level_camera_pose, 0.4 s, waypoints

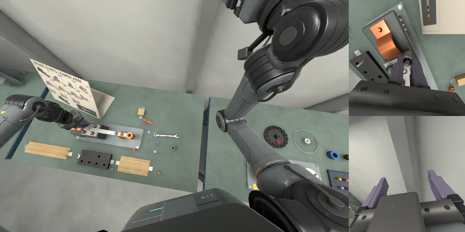R 154 153 369, -21 14 97, 98 0 21, 94. L -534 673 168, 0 100 0, 72 0 70, 19. Base. Camera 821, 0 95 31, 100 0 0
R539538342479514597598500521094 L366668292500600500572500570019 B500500500

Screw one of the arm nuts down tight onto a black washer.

L366669292500600500557500582015
